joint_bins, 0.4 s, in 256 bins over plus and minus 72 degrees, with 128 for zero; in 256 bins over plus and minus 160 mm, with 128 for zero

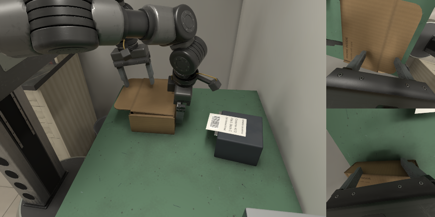R joints 101 0 -118 60 -55 37 -24, 615 -6 53, -11 30 -95, 3 -95 -31, 110. L joints 117 4 -113 114 -63 7 109, 469 48 96, 17 0 -99, -98 -3 -17, 80. Torso joints 682. Base. Camera 663 -566 474, -15 78 -61, 99 16 -3

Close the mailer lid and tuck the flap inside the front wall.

128 128 128 128 128 128 128 254 125 123 125 134 126 110 137 186 128 128 128 128
